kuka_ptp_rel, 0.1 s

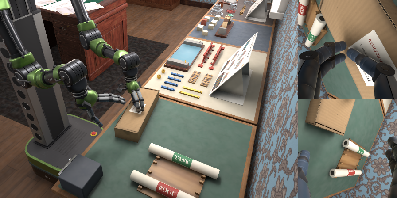R joints 9 11 108 3 -112 -47, 601 -226 183, 59 43 -68, 50 47 73, 126, tips 0 -75 146, 12 74 147, -12 74 146. L joints -23 20 78 2 -90 -18, 642 -49 81, 56 -48 -67, -51 44 -74, 0, tips 0 8 144, 12 -10 146, -12 -10 146. Torso joints 633. Base. Camera 1053 -828 843, -33 71 -62, 90 43 2

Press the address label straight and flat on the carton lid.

R: PTP_REL {A1 -0.01, A2 -0.03, A3 0.06, A4 -0.01, A5 -0.02, A6 0.01}
L: PTP_REL {A1 -0.38, A2 -1.52, A3 2.09, A4 -0.05, A5 -0.54, A6 0.40}
L: GRIP(3.8)
L: SET_thumb({thumb_x 0.0, thumb_y 1.0, thumb_z 0.7})
